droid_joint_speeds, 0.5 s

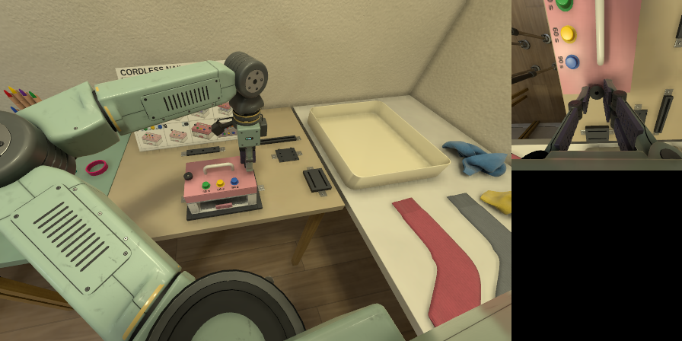R joints -44 111 79 118 67 90 -155, 613 -129 135, 0 0 -100, 98 -17 0, 22. Torso joints 619. Base. Camera 230 -24 546, 63 -21 -75, -31 -95 0

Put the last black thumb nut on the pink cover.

[-0.01, 0.00, 0.00, 0.01, 0.00, 0.00, 0.00, 1.00, 0.000, 0.000, 0.000, 0.000]
